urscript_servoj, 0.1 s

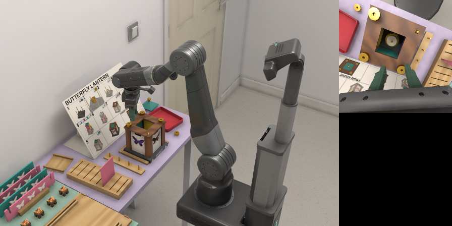R joints 2 26 88 -1 66 154, 513 -83 202, 0 -1 -100, -41 91 -1, 40. Torso joints 489. Base. Camera -444 1200 1378, 42 -69 -59, -85 -52 1
servoj([0.0347, 0.4582, 1.5302, -0.0114, 1.1543, 2.6844])
rq_move(162)
set_torso([0.489])
set_base([0.000, 0.000, 0.0000])

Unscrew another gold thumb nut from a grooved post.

servoj([-0.0024, 0.5001, 1.5254, 0.0020, 1.1161, 2.8644])
